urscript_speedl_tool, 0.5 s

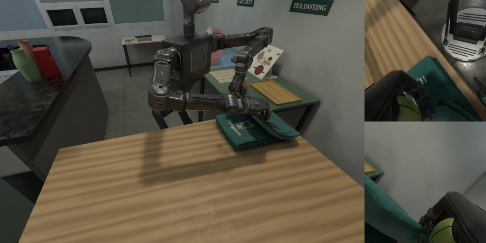R 377 484 636, 54 84 9, 81 -55 23, 4, tips 16 30 124, 22 50 125, 2 47 126, -12 47 121, -28 49 110. L 328 492 846, 55 83 3, 80 -54 28, 3, tips 15 -37 124, 21 -56 124, 6 -53 126, -13 -50 122, -27 -51 109. Base. Camera 1488, -2 63 78, 100 3 0

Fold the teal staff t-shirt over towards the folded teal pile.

speedl(in_tool([0.004, -0.103, 0.023, -0.05, 0.05, 0.04]), a=5) # right
rq_move(255) # right
set_thumb([0.000, 0.000, 0.000]) # right
set_index([0.000, 0.000, 0.000]) # right
set_middle([0.000, 0.000, 0.000]) # right
set_ring([0.000, 0.000, 0.000]) # right
set_little([0.000, 0.000, 0.000]) # right
speedl(in_tool([0.009, -0.099, 0.022, -0.06, 0.10, 0.06]), a=5) # left
rq_move(255) # left
set_thumb([0.000, 0.000, 0.000]) # left
set_index([0.000, 0.000, 0.000]) # left
set_middle([0.000, 0.000, 0.000]) # left
set_ring([0.000, 0.000, 0.000]) # left
set_little([0.000, 0.000, 0.000]) # left
set_base([0.000, 0.000, 0.000])
